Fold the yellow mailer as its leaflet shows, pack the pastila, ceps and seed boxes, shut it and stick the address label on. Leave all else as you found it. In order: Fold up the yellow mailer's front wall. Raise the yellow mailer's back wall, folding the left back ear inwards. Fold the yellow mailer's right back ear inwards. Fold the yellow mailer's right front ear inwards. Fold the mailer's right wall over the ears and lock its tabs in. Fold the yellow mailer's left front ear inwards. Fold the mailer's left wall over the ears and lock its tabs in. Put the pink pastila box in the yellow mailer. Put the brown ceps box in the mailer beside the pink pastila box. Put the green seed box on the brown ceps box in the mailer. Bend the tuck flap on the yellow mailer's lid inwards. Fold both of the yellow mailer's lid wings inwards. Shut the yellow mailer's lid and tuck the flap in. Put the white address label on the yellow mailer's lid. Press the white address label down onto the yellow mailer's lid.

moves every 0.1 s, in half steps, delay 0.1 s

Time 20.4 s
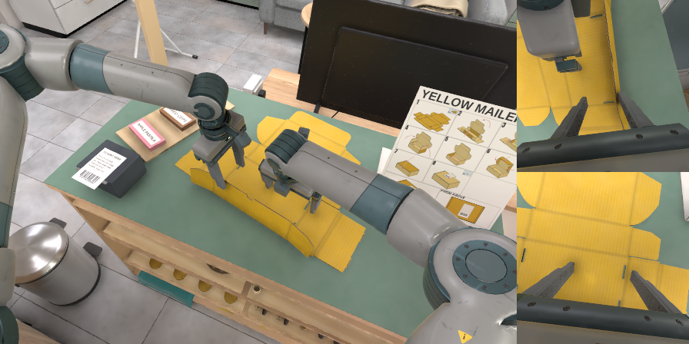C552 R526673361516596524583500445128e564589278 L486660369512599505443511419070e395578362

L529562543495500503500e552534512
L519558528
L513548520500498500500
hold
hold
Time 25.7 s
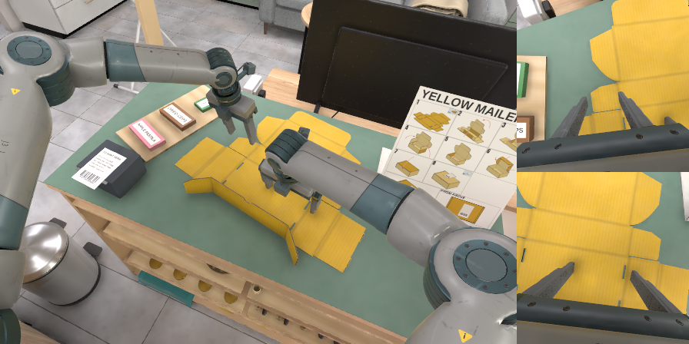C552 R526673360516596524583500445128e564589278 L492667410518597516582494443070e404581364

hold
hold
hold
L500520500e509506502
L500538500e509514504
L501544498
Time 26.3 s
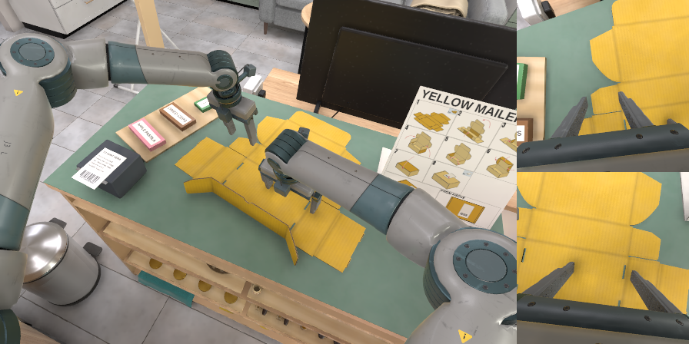C552 R526673360516596524583500445128e564589278 L492668410519597517582494443070e404582364

L503536497
L507522494
L511512493
L514506490
L518504488
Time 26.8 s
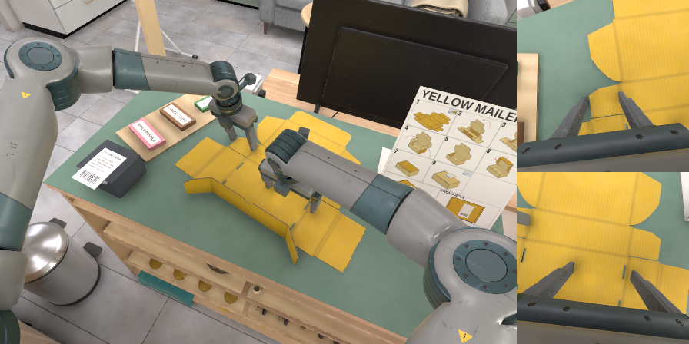C552 R526673360516596524583500445128e564589278 L492674410518597517582495443071e406584365

L518494488497500497500
L514482490
L516462488494500493500
L521446485
L531438476494502493500e506474492
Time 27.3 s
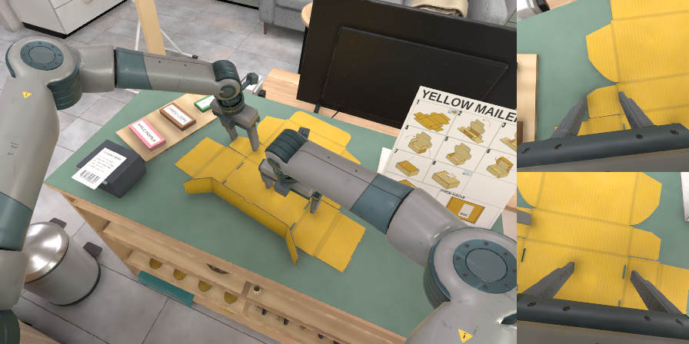C552 R526673360516596524583500445128e565589278 L493672409518597517582495443072e406584364

L537438473494502493500
L528446479
L509462494
L480502513497500497500
L461538528500500498500
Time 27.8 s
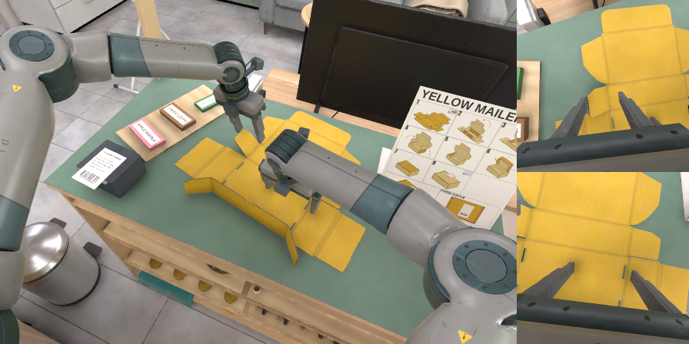C552 R526673360516596524583500445128e564589278 L497660406520597515581492443070e407578363

L470562520
L495562503500500500500
L526534479497500505500e540508503
L547502464495500512500
L557482456494500520500
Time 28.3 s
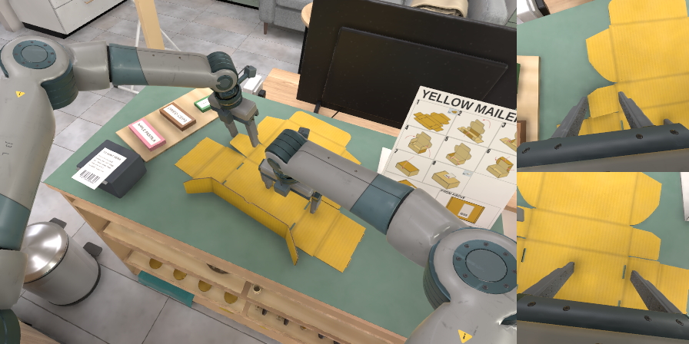C552 R526673360516596524583500445128e565589278 L494669409520597514582491443071e405584364

L566482447495502522500
L558494449493502516500
hold
hold
hold
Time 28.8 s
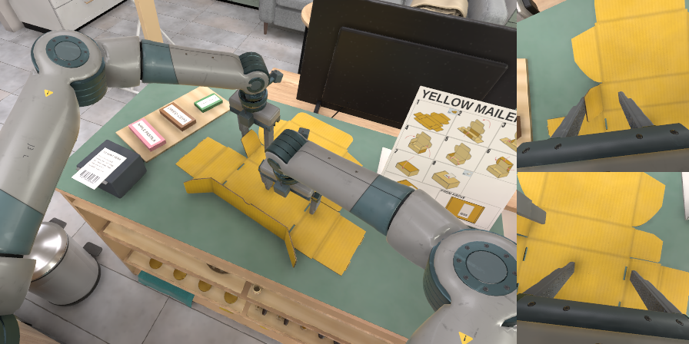C552 R526673360515596523584500445126e564589278 L503666401507599512582501442070e421580362

hold
hold
L500500502500500500460
L499500504500502500460
R498540490493494496500 L496500507500502500460
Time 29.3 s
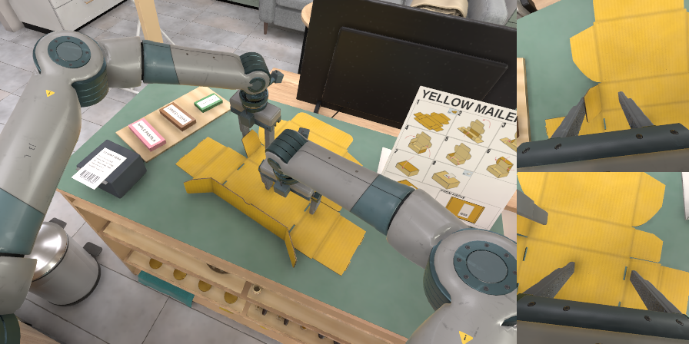C552 R526673360515596523584500445126e565589278 L503666401508599512582500443068e421580362

R498538492493494497500 L496502507500502500463
L496502507500502500500
L499502504
R496536493 L501502504500502500500
hold
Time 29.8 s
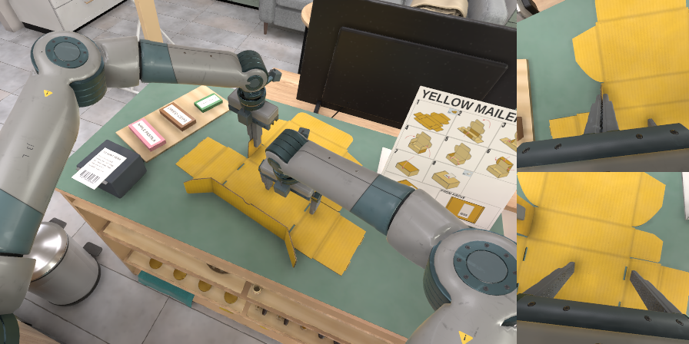C552 R526673360515596523584500445126e565589278 L501666403508599512581500441002e420580363

hold
hold
L496498499518500488500
L492492492535500475500e410486501
L487486487553500463500e381484500
L484486483556500458500
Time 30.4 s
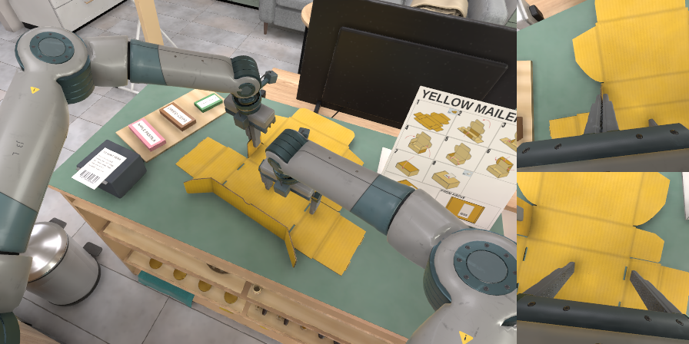C552 R526673360515596523584500445126e564589278 L501665402515596522581501441002e415578363

L483490481556502458500
L483492479552502461500
L482496476551502463500e417564507
L481500474546502467500e429588511
L478504468535502473500
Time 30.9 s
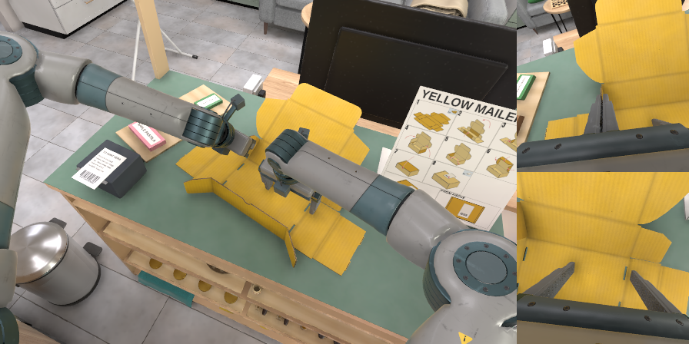C552 R526673360515596523584500445126e564589278 L498662398540572556581501441002e393581363

L473514463517502486500
L469524456500500500500
L468536450484500512500
L467548448476502518500
L472560453474504519500e500486498
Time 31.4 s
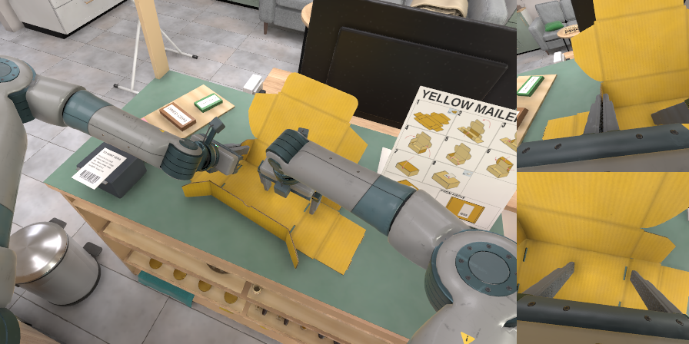C552 R525673359514596523585500448127e565589278 L493662392546560565582500443002e384593364

L477564462477506518500
L485566473
L492568481
L494576485
L496576491
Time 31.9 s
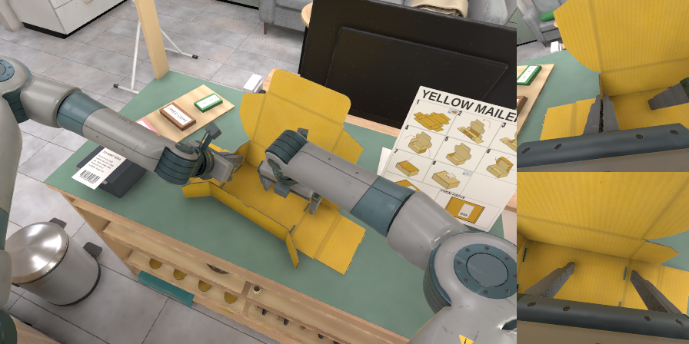C552 R525673359514596523585500448127e565589278 L489667387544566562582500442003e383592363

L502560500
hold
hold
hold
hold
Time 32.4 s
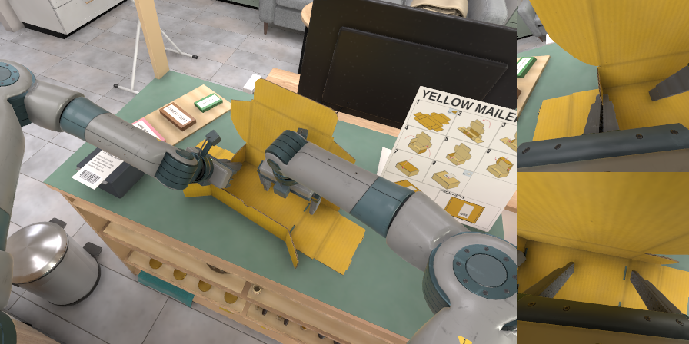C552 R525673359515596523585500447127e565590278 L488671386543568559581500441003e383594364

R501506494
R503476493495498497500 L508530506
R515440484498494492500e501448485
R531408476505486485500
R552400459512478474500
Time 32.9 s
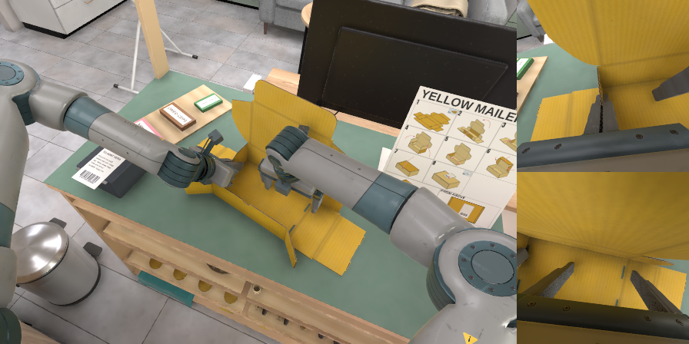C552 R527669359516596523586498448128e565587277 L490672387543568559580500441002e384594364

R571414446518470465500
R586428438521464460500
R590434436523462460500
R581442442522466462500e556446415
R565452452517472469500e546458425
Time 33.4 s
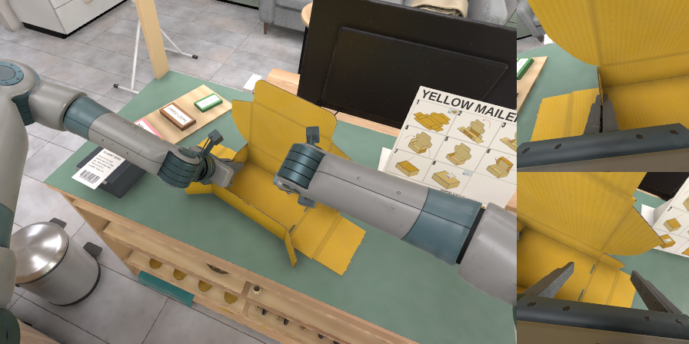C552 R541652348531586541593482467128e575571263 L490672387543568559580500441002e384594364

R542470468511482479500e526472453
hold
R509496494
hold
hold
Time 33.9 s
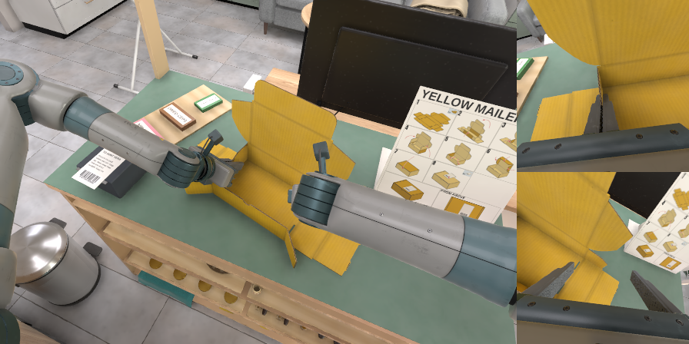C552 R548647343536579550593473475128e581566253 L490672387543568559581500441002e384594364

hold
hold
R500502502
R500504502
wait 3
R505532513500500500460
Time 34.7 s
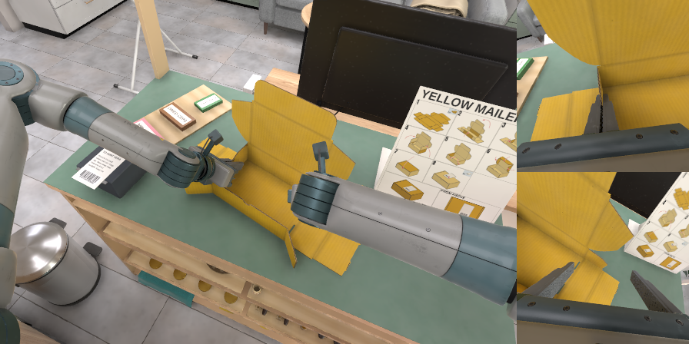C552 R548648343537579550593473475128e580566254 L490672387543568559580500441002e384594364

R508562525500500500460
R513590536500500500463
R516594541e497566540
R518586541e498560533
R517568535e496548528
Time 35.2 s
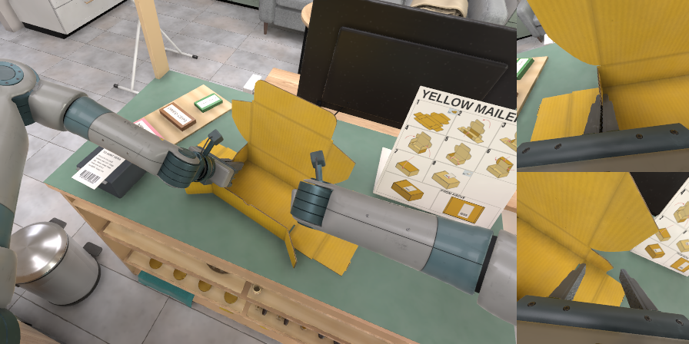C552 R550661348537579549593473475077e580574259 L490672387543568559581500441002e384594364

R501546522499500502500
R479528505495500505500
R449510483486506518500
R427500468476516528500
R401498474471526542500
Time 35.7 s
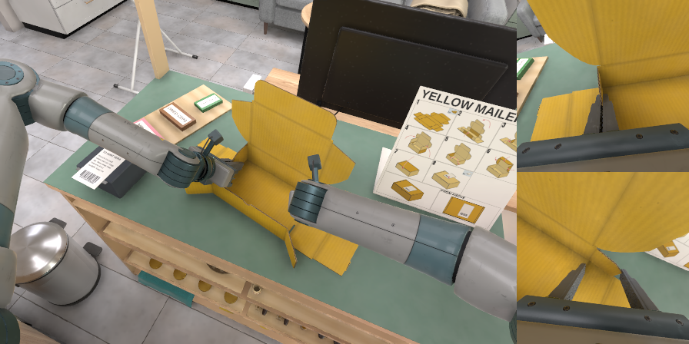C552 R548668350535582545593476473079e579580263 L490672387543568559581500441002e384594364

R386498496470538548500e455512546
R391502526476546547500e439522562
R406502553483550539500
R425506573490542527500
R442508586498530517500
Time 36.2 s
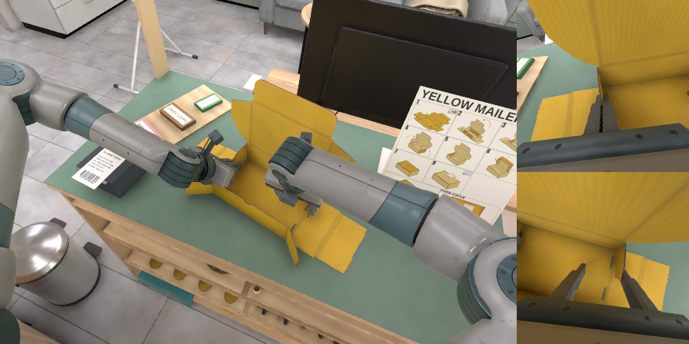C552 R530668351519595525588494453077e570582272 L490672387543568559581500441002e384594364

R462510589500518508500
R481510585
R492508560
R500504533
hold
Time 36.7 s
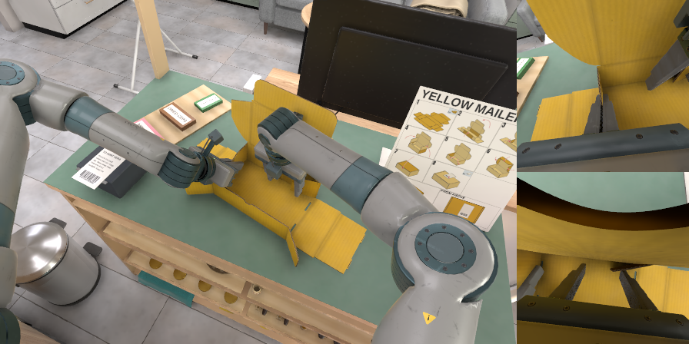C552 R522670368515597520580499441077e556589284 L490672387543568559581500441002e384594364

hold
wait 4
R502498500
hold
hold
R499470486500500500460e504474491
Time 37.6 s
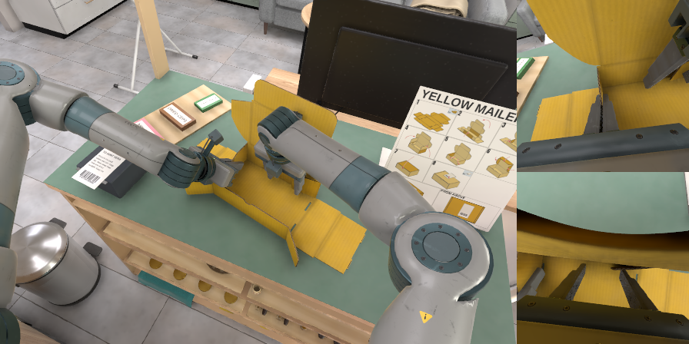C552 R522670369515597521581500441077e555590284 L490672387543568559581500441002e384594364

R499438469502500500460
R506412445503500497460
R515406425505498497464
R529412407509500494500
R540422392511500493500e576426414
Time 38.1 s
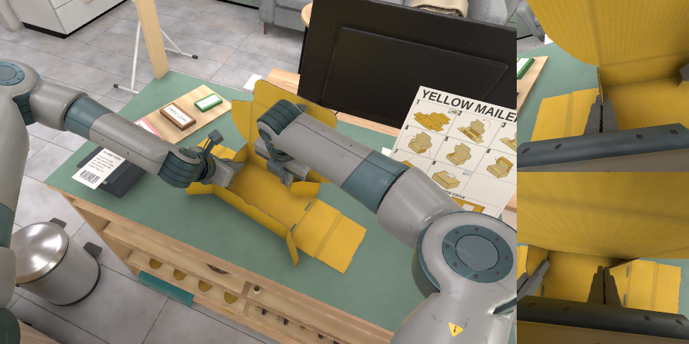C552 R522658362517596523581500441000e560580279 L490672387543568559581500441002e384594364

R537436378512500499500e584434402
R528452368510498506500e590450394
R508474358507498519500e597478391
R488492355503498530500e601504390
R473506352499496541500e603528387
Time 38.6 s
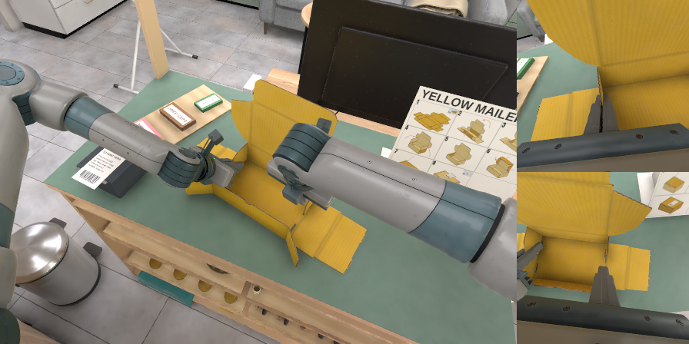C552 R528646339516594531581506442000e577568259 L490672387543568559581500441002e384594364

R464518356498496546500e597544389
R461542378498496542500
R460566409498496535500
R464588453497498523500
R471600488
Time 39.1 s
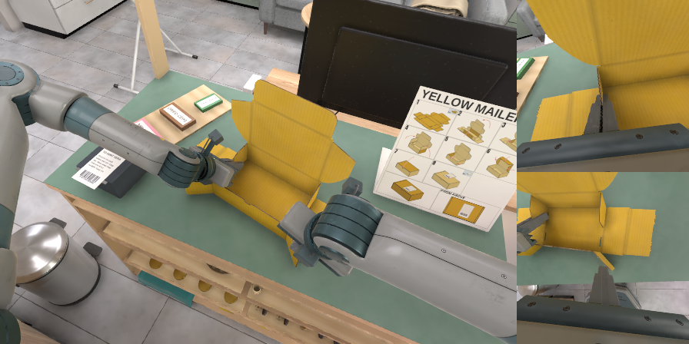C552 R522651313490594532578527444000e595576239 L490672387543568559581500441002e384595364

R485598516
R503588528
R536558532e512542499
R568528533e521526475
R583504546e516510474
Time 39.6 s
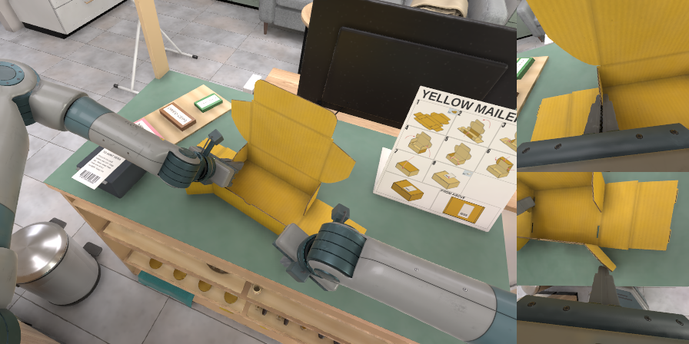C552 R519667313485594531577531444000e597589243 L490672387543568559581500441002e384595364

R579496564500500498500
R555494584497500497500
R529494596497500495500
R495496600496500493500
R467496594496500493500
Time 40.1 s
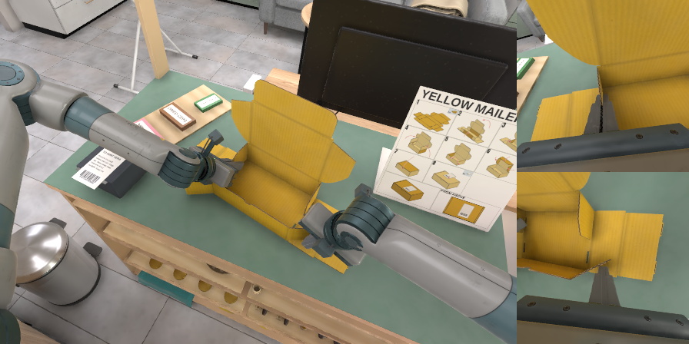C552 R533669327485594529577530444000e597591244 L490672387543568559581500441002e384595364

R436498577496500493500e428486595
R417498557498500492500
R409500532498502492500
R414498510498500492500
R451476501
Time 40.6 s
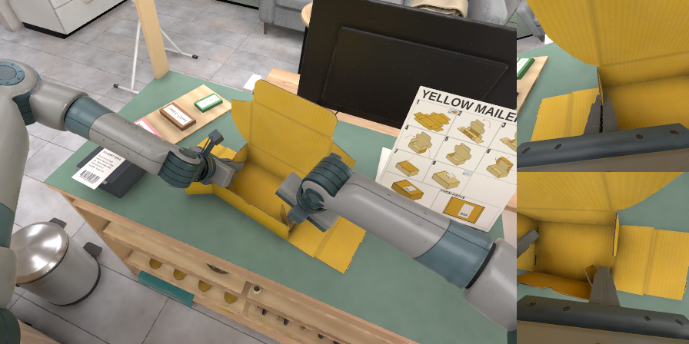C552 R522668342490596526579524443000e584589261 L490672387543568559581500441002e384594364

R494448499499500496500
R538422495497502488500
R565410487497502478500e494428477
R586414471495502468500e491416471
R599426460493502463500
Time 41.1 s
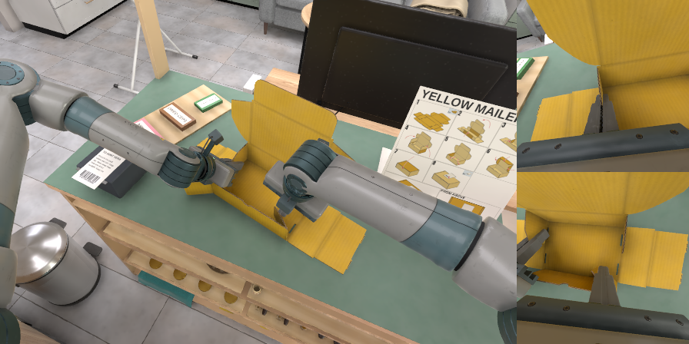C552 R520658341497597525580517442000e579581263 L490672387543568559581500441002e384594364

R611454449493502469500
R619482445493500481500
R622506442492500494500
R620518443494500499500e567520420
R620524441494500501500e565524419
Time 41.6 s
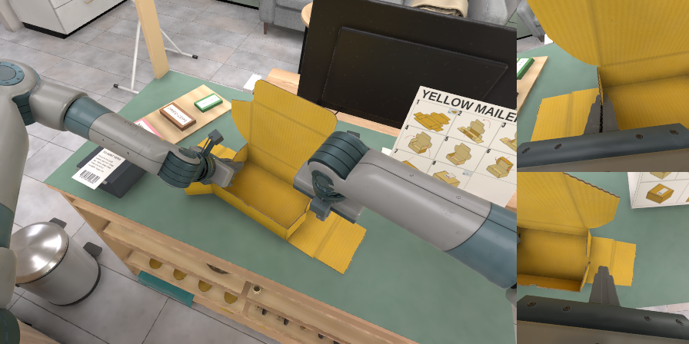C552 R542650332514597521581501441000e584572252 L490672387543568559581500441002e384594364

R614530442495500503500e561526418
R603546449495500503500
R586564457
R557578472
R529578485498500500500
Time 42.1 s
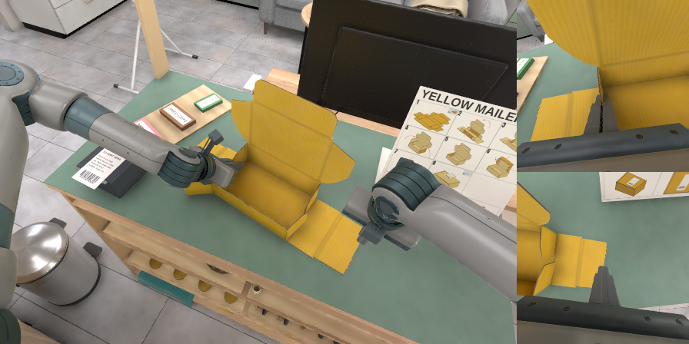C552 R564657321512598518581500441000e597578237 L490672387543568559581500441002e384595364

R511558495
hold
hold
hold
hold
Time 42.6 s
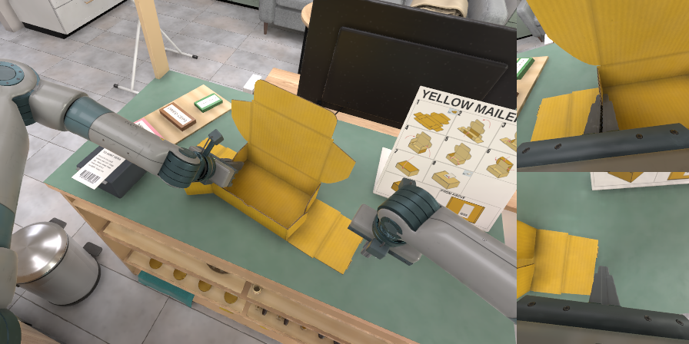C552 R568668320512598517581500441000e599584235 L490672387543568559581500441002e384595364

hold
hold
hold
R498500500
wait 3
R503520505 L500526498492500502500
R504536509500498500500 L500526498490500500500
R504544509 L500528498489500498500
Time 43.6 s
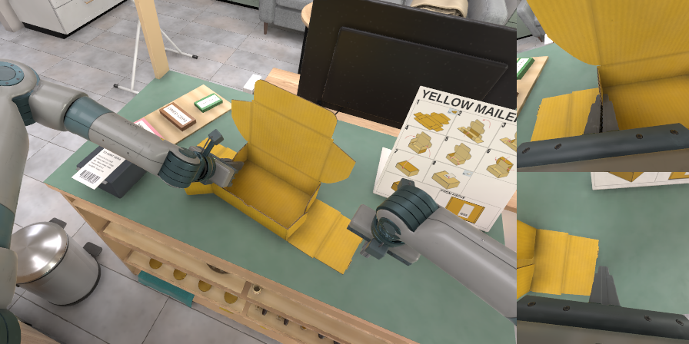C552 R567669320512598517581500441000e599585236 L490672387543568559581500441002e384595364

R502538508e499518513 L500528498489500498500
R496524507
R490512509
R486506510
R482504512
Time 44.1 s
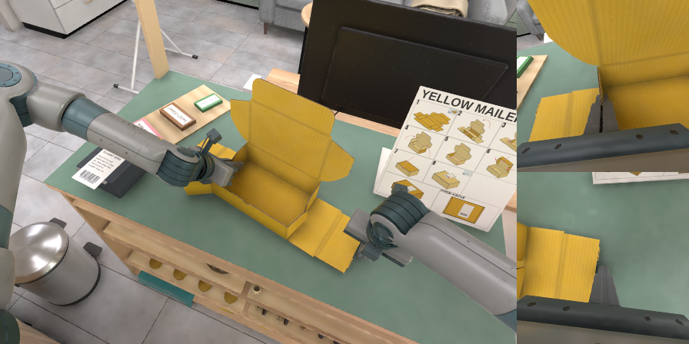C552 R567674321512598517581500442000e599588238 L490672387544568558581497441002e382595364

R484498512503500503500
R486490510506500507500
R488480509510500514500 L499528496492502502500
R484468512512498518500
R476454518516498523500
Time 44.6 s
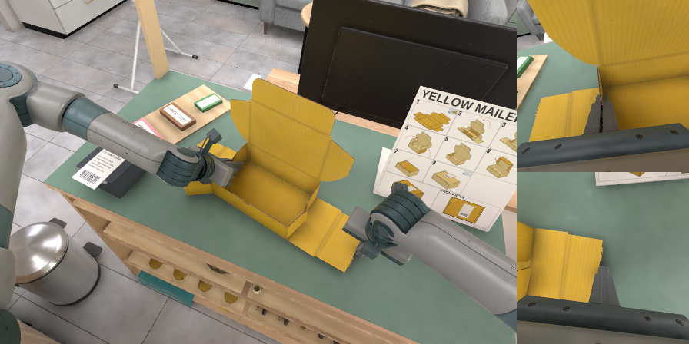C552 R566673322509598519581504442000e599588238 L490672387544568558581497441002e382595364

R467446524518500524500
R454446533521500526500 L499528496493502506500
R449452537521500526500e507504486 L500528498496502507500
R458470532
R472488521509500512500
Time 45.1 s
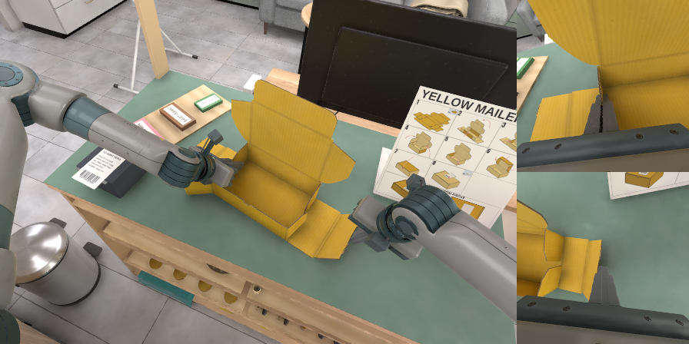C552 R559663327494595530579523444000e602588232 L490672387543568559581500441002e383595364

hold
L498528499493500506500
hold
hold
hold
R494514501510500516500
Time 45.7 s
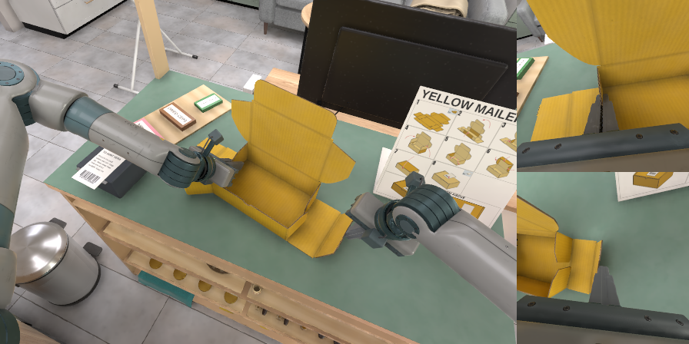C552 R557662328490594533578528444000e602589232 L490672387543568559581500441002e384595364

R491522504522500532500
R489512505526502539500
R488488509524502533500
R479460515514502517500
R470444521503500503500
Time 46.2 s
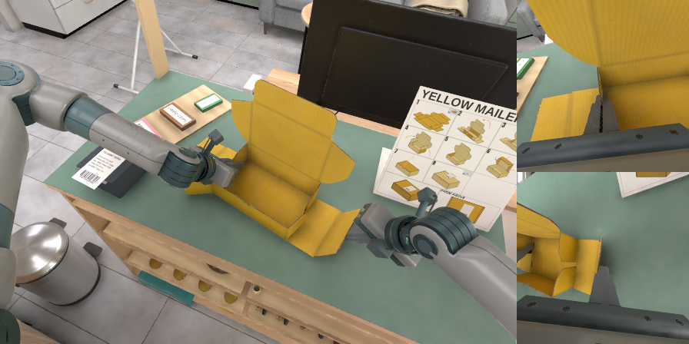C552 R556663329475587543572547448000e607598223 L490672387543568559581500441002e384595364

R461438528493500489500e473442552
R456442531488500482500
R456448531484500477500
R458456531482500476500
R470470521
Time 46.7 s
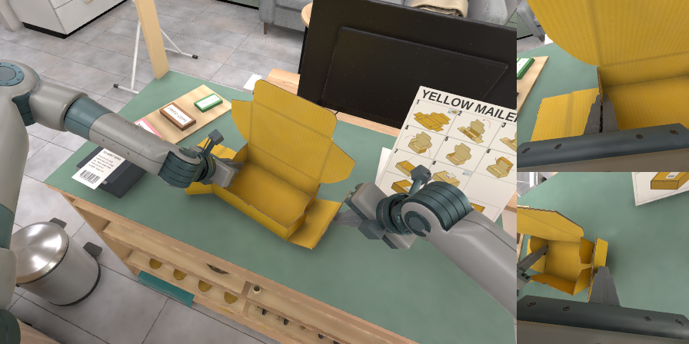C552 R550653333477588542573544448000e602589231 L490672387543568559581500441002e384595364

hold
R495494505497500495500
hold
hold
hold
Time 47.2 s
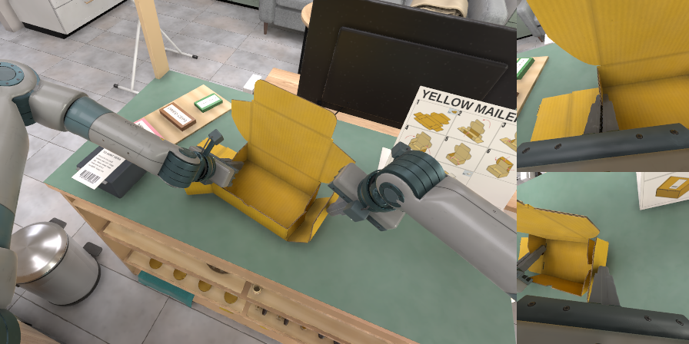C552 R545649336486593535577532445000e597582240 L490672387543568559581500441002e384595364

R477506518502500501540
R454512533503500503540
R439522545503500503540e470510556
R437530546500500502535e463506562
R450542539495502495500
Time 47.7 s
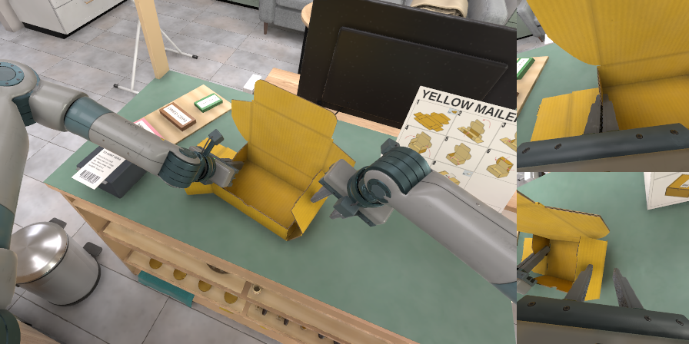C552 R540650340485592536577534445046e594583244 L490672387543568559581500441002e384595364

R461554528488500484500
R481562515477500464500
R497566507474502444500
R509560510497506435500
R517550519529506431500
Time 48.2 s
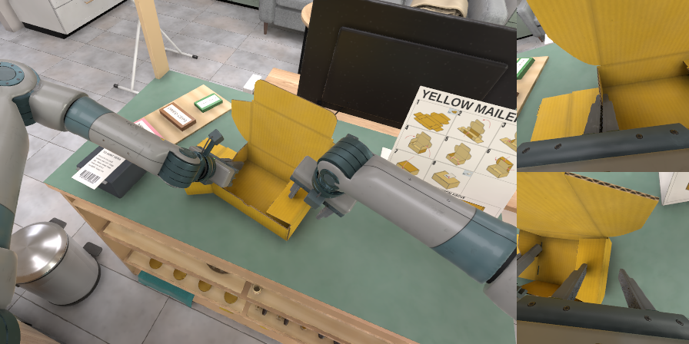C552 R533660346499596528580517443072e582581260 L490672387543568559581500441002e384595364

R528536532557504435500
R535524543568502441500e454500540
R534512549568500447500e461520542
R530506546562498457500e467534541
R518500533543498471500
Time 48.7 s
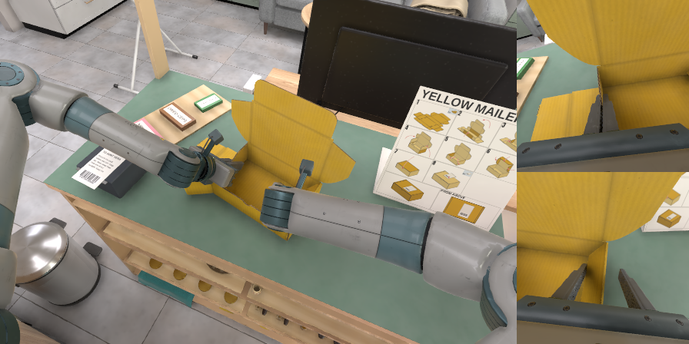C552 R538668352540574554581499441072e570578270 L490672387543568559581500441002e384595364

hold
R504500507509500494500
R502500501
hold
hold
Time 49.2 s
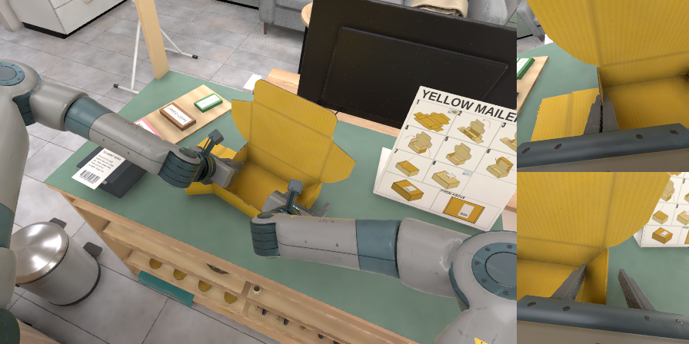C552 R540668356547558567581500442072e568582274 L490672387543568559581500441002e384595364

R502504501500500500460
R503508503500498500460
R503510505500498500460
R507508504500498498474
R507506504
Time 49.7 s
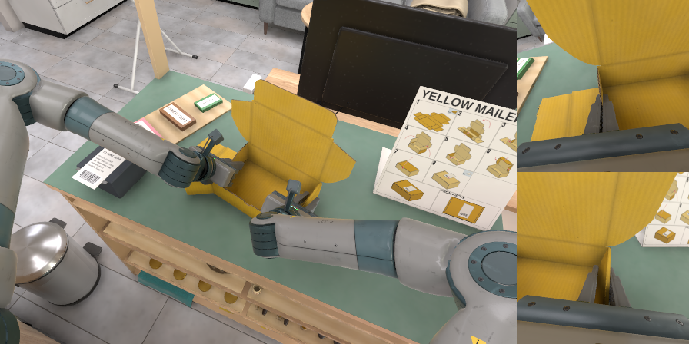C552 R539669357547558567582500443018e568583274 L490672387543568559581500441002e384595364

hold
hold
hold
R501516504
R501528504
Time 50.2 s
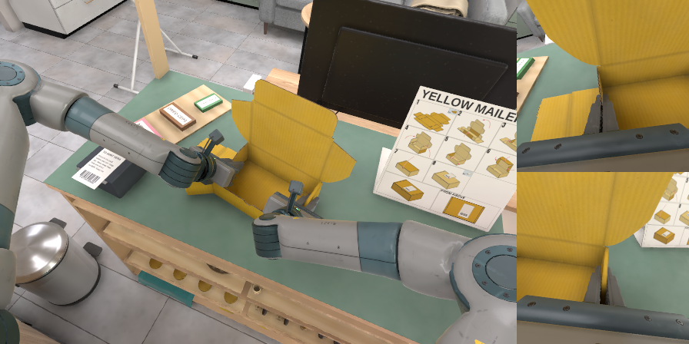C552 R540669356547558567582500443009e568583274 L490672387543568559581500442002e384595364

R501538504
R499548504
R499550504
hold
hold
